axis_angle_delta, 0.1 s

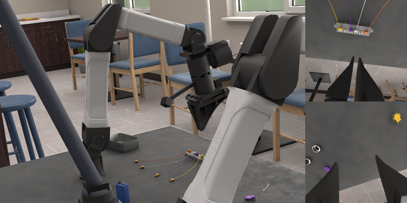R 398 -294 124, -10 -1 -99, 9 100 -2, 75. L 376 280 85, 21 3 -98, -8 100 1, 10. Camera -211 -963 480, 33 92 -22, 93 -36 -9

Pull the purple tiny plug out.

left position: -1.2 -1.0 -0.7; rotation: -0.01 -0.97 0.24 7.4
